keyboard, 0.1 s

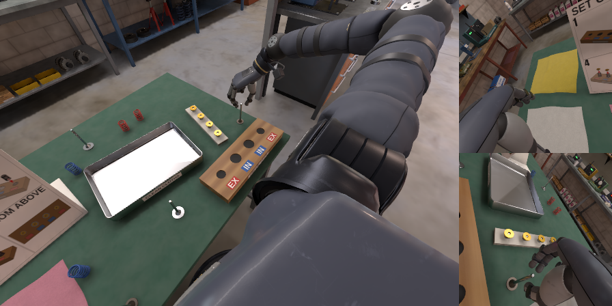R 47 473 565, 0 100 0, -100 0 -9, 24, tips 16 28 123, 23 67 125, 6 67 125, -10 40 66, -21 39 59. L -605 333 -295, 0 100 0, 100 0 -9, 96, tips 15 12 123, 21 -106 124, 4 -106 125, -13 -107 122, -28 -104 102. Base. Head -50 55. Camera 574, 0 82 57, 100 0 0

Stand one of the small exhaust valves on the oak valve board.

R> f3 z5 index 0 -1 0
